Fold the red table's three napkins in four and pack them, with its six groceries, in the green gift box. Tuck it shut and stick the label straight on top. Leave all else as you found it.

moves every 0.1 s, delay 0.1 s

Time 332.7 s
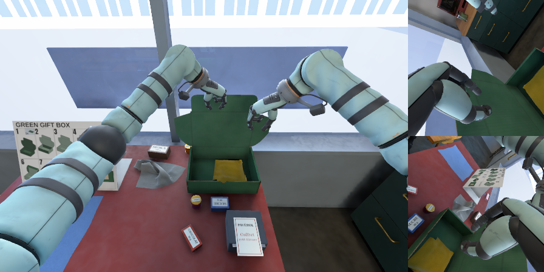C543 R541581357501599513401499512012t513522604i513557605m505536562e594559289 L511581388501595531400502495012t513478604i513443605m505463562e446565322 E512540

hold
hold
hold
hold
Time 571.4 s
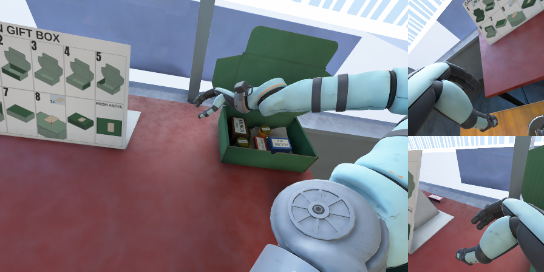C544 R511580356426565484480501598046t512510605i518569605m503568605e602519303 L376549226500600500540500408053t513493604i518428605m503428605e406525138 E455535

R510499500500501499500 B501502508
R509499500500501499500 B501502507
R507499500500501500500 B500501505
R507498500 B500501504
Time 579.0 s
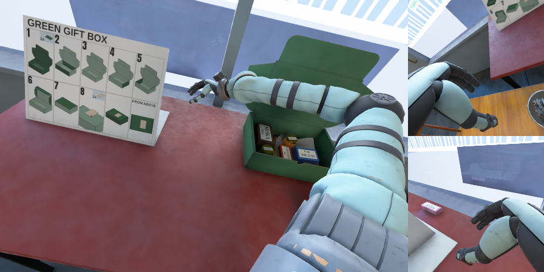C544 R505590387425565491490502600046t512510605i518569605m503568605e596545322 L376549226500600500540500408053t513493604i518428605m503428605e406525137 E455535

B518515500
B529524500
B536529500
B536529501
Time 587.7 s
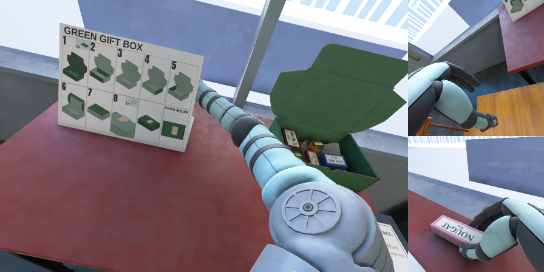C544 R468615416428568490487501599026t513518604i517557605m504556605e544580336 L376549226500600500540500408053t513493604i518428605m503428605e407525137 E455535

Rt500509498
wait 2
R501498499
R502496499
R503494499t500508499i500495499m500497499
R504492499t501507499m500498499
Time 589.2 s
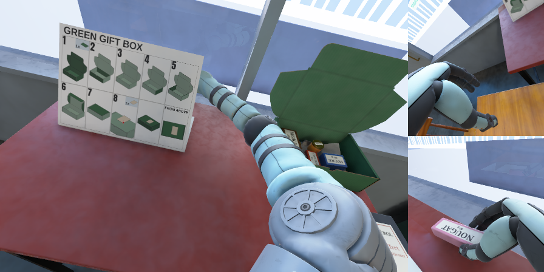C544 R476608416427567489486501599026t512517604i518557605m503556605e553578336 L376549225500600500540500408053t513493604i518428605m503428605e407525137 E455535

R505496498t501510498
Ri500493498
Rm500496498
R501498499
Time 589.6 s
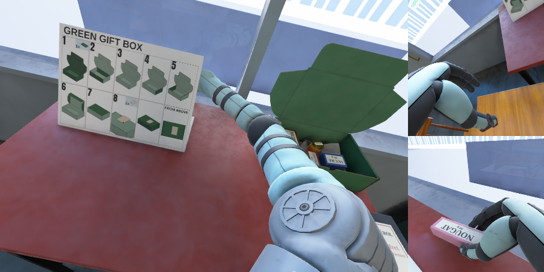C544 R478608416427567489486501599026t512518604i518557605m503556606e555577336 L376549226500600500540500408053t513493604i518428605m503428605e407525137 E455535

hold
R504496498500500501500
R508493497
R512491497
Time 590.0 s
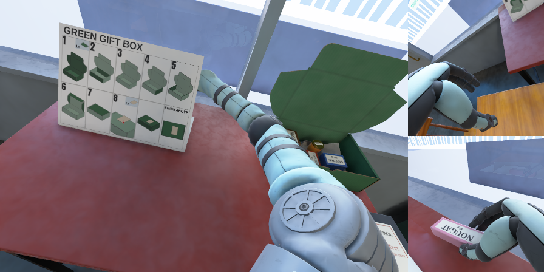C544 R479607416426567489486501599026t512518604i518556605m503555605e556577336 L376549226500600500540500408053t513493604i518428605m503428605e407525137 E455535

R516490496
R517489496t500509499i500495499m500498500
R517489496500500501500t500507499i500496499
R518489495
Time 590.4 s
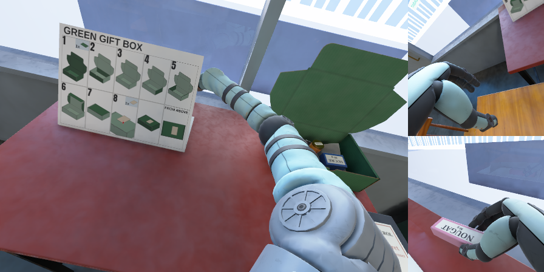C544 R485603414426567489486501599026t512517604i518556605m503556605e562576335 L376549226500600500540500408053t513493604i518428605m503428605e407525137 E455535

R518489494t501507499
R518490494
R518491493t501509499i500495499e517491496
R519491492500501501500i499494499m501496499
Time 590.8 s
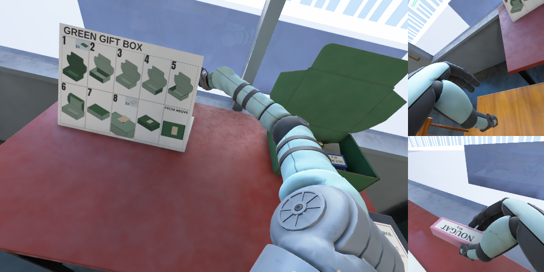C544 R493600412426566489486501599026t511517604i518557605m503556606e571573334 L376549226500600500540500408053t513493604i518428605m503428605e407525137 E455535

R519492489500502500500t502510498
R519492487500502500500
R518492485500502500500
R519492483499502499500t501506499i500495499m500497499
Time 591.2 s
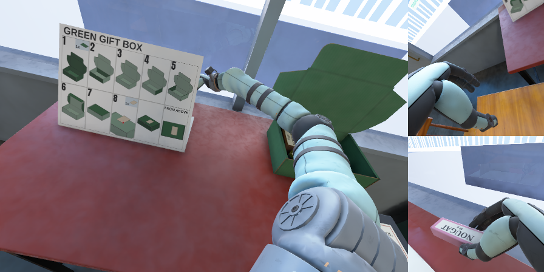C544 R501597408425566491489501599026t512518604i517557606m504556606e581568331 L376549226500600500540500408053t513493604i518428605m503428605e407525137 E455535

R519492483499502499500
R519492483500502500500t500507499
R519492482500502500500t500509498i500494498
R521491483500506499500t501510498i500493498
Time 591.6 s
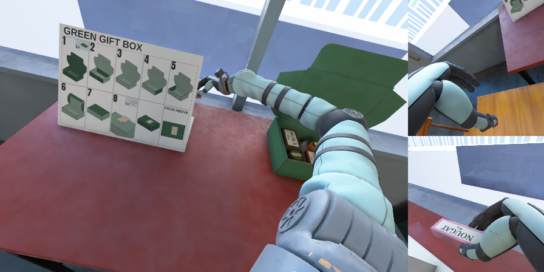C544 R509594401426567494493501600026t512518604i518557606m504556606e591558326 L376549226500600500540500408053t513493604i518428605m503428605e407525137 E455535

R519492482500509499500e509449487
R515494479499509500500i500494498e511473486
R515495478499509500500m500496498e521510483
R520493480500511500500t501509499m500497499
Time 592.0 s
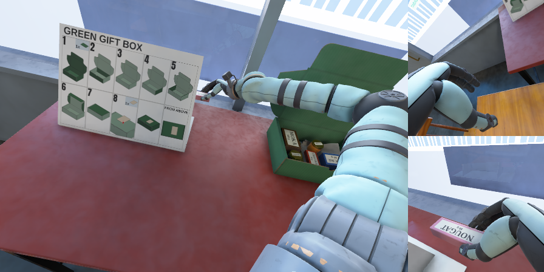C544 R516592393426568503505502600026t512518604i518556605m504556606e597542320 L376549226500600500540500408053t513493604i518428605m503428605e407525137 E455535

R521490481500511500500t501510498
R521490480500511500500m500497499
R520491478500511500500
R519492477500511500500
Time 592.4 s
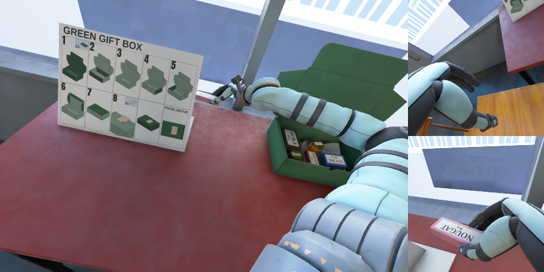C544 R525588385428568516522501597026t512518604i518556605m504556605e608554310 L376549226500600500540500408053t513493604i518428605m503428605e406525137 E455535

R518492477500511500500
R515493481499509500500
R511495485499507500500
R506497491
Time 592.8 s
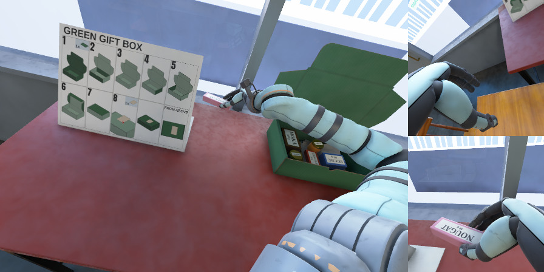C544 R533585377431568526537501593026t512518604i518556605m504556605e614560301 L376549226500600500540500408053t513493604i518428605m503428605e406525137 E455535

hold
hold
hold
R501499499
hold
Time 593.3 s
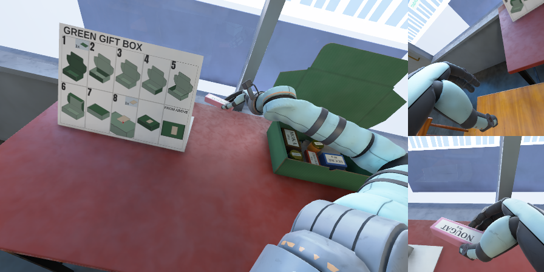C544 R534585376432568527539501592026t512518604i518556605m504556605e615561299 L376549226500600500540500408053t513493604i518428605m503428605e406525137 E455535

R502498498500502500500
R506497495500504500500
R511496492500507500500
R517494489500512500500
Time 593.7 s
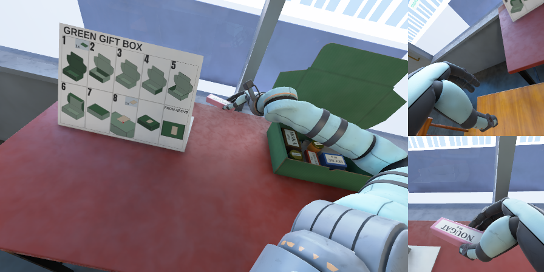C544 R536585375433568530543502590026t512518604i518556605m504556605e616562298 L376549226500600500540500408053t513493604i518428605m503428605e406525137 E455535

R521493487500514500500e506498490
R522494486500515500500e506498489
R522495487500515499500
R522496488500515499500
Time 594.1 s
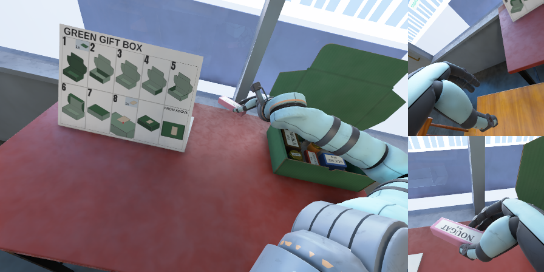C544 R544583370441568544561501579026t512518604i518556605m504556605e618563293 L376549226500600500540500408053t513493604i518428605m503428605e406525137 E455535

R522496489499515500500
R523497490499515500500
R523497491500515500500
R523498491500515499500t502510499
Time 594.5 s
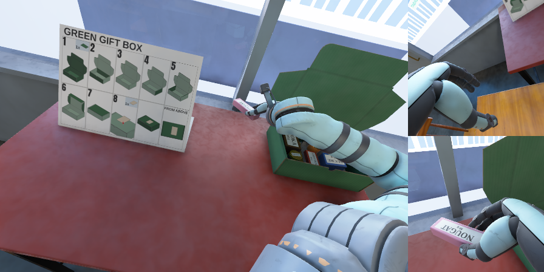C544 R555582366453569555577502564026t512518604i518556605m504556605e620563289 L376549226500600500540500408053t513493604i518428605m503428605e406525137 E455535

R524497492500515499500e501512495
R525497493500515500500e494537496
R525499494499514500500e486555498
R524500495499513500500e482554499
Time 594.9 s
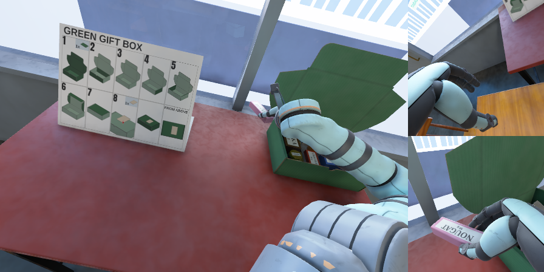C544 R564581363465569564588501548026t512518605i518556605m504556605e620570286 L376549226500600500540500408053t513493604i518428605m503428605e406525138 E455535

R524500496500512500500e482542498
R525500496500511500500e488528495
R501498499500500500500
hold
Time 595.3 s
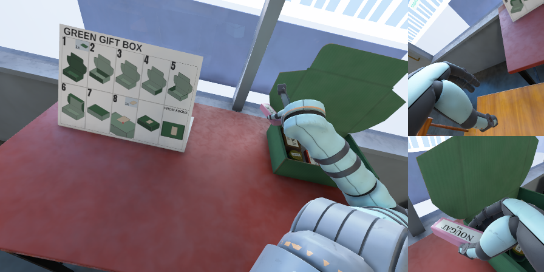C544 R572582362474569567594501535026t513518605i518556605m504556605e615586285 L376549226500600500540500408053t513493604i518428605m503428605e406525137 E455535

hold
hold
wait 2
R497498500500498500500
R493498501500495500500
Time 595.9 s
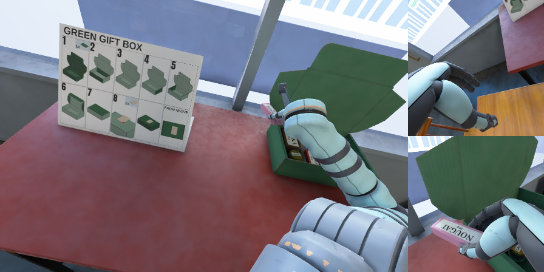C544 R572581362473569567593501536026t513518605i518556605m504556605e615585285 L376549226500600500540500408053t513493604i518428605m503428605e406525138 E455535

R490499503500491500500
R487499505500489501500 L501498500
R486500506500489501500
R501499500500500500500t501508498i500495499
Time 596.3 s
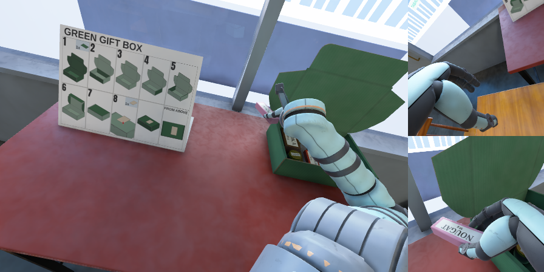C544 R569581363469569565590501543026t513518605i518556605m504556605e614586286 L376549226500600500540500408053t513493604i518428605m503428605e406525138 E455535

R501499500
hold
hold
hold
Re504493499
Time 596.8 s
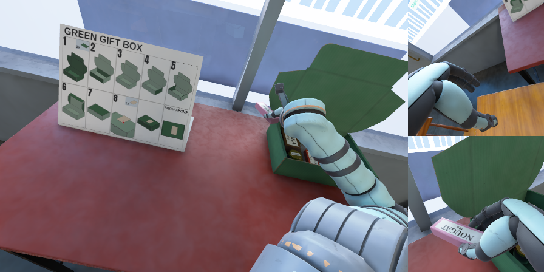C544 R569581363469569565590500543026t513518604i518557605m504556605e614586286 L376549226500600500540500408053t513493604i518428605m503428605e406525138 E455535

Re508485498
Re509481498
Re507484498
hold
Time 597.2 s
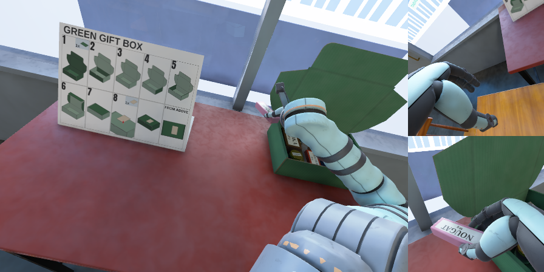C545 R569581363469570565590501543026t513518604i518557605m504556605e617580285 L376548226500600500540500408053t513493604i518428605m503428605e406525137 E455535

hold
hold
hold
Rt500507499i499496499m500498499 E494501
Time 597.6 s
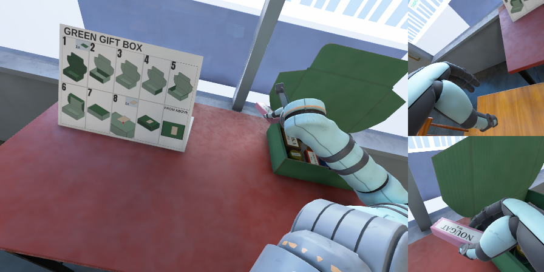C544 R569581363469569565590501543026t513518604i518557605m504556605e618579285 L376549226500600500540500408053t513493604i518428605m503428605e406525138 E455535

E474509
E443521
E411533
E389541
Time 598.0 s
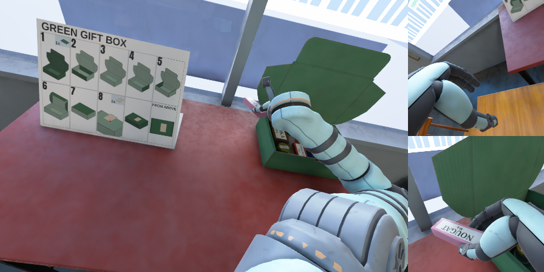C545 R555581369463569562586501551026t512518604i518557605m504556605e612578296 L376548214500600500549500413053t513493604i518428605m503428605e415525129 E450537

E384542
E397538
E426527
hold
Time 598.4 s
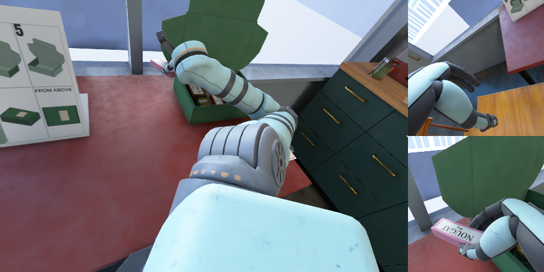C548 R483579381438569537552501586026t512518604i517557605m504556605e566577342 L397547160500600500584500446053t513493604i518428605m503428605e471524103 E422547

hold
hold
hold
hold
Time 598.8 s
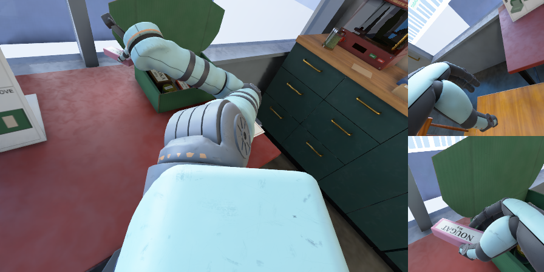C549 R461579377434569528539501592026t512518604i517557605m504556605e549577351 L408547147500600500591500458053t513493604i518428605m503428605e489523101 E414550

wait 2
R498498500
R495498501
R492499502
R489499502
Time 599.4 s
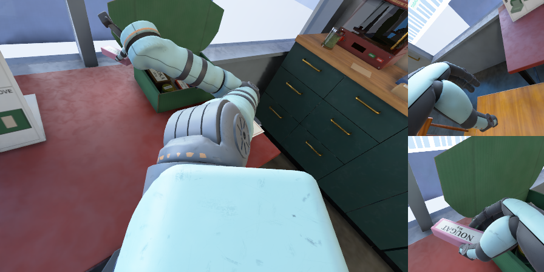C549 R459579378433569527539501592026t512518604i517557605m504556605e548576352 L408547146500600500591500459053t513493604i518428605m503428605e489523101 E414550

R488498502
R488498501
R488499500e483506505
R489499499e481515502
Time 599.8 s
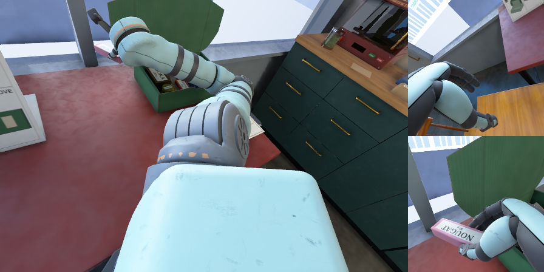C549 R454579378434570528539500592026t512518604i517557605m504556605e543574356 L408547146500600500591500459053t513493604i518428605m503428605e489523101 E414550

R489499499e481515501
R488499498e479516500
R488500497e478516499
R488500497e479515499
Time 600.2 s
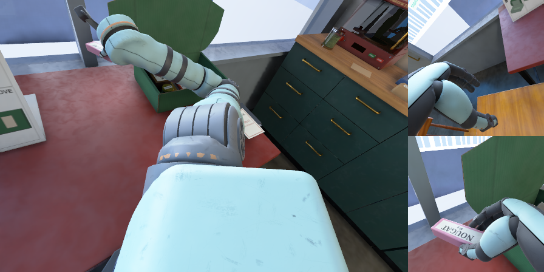C549 R448579378434569528539501592026t512518604i517557605m504556605e534581356 L408547146500600500591500459053t513493604i518428605m503428605e490523101 E414550

R488500496e479515498
R489500496e479515497
R491499496e483512497
R494499497e487508498
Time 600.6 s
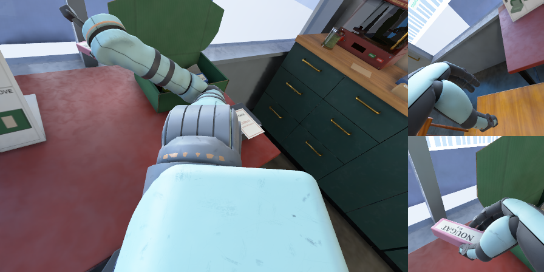C549 R442580377434570528539501592026t512518604i517557605m504556605e525588355 L408547146500600500591500459053t513493604i518428605m503428605e490523101 E414550

R498499498
R500499499
hold
hold
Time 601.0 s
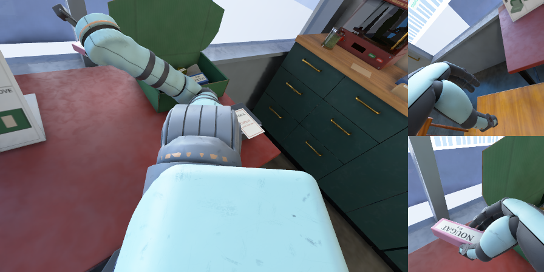C549 R441580376434570528539500592026t512518604i517557605m504556605e522590355 L408547146500600500591500459053t513493604i518428605m503428605e490523101 E414550

R500494499500498500500
R498490499500495500500
R495486498499492500500
R494484497499490501500
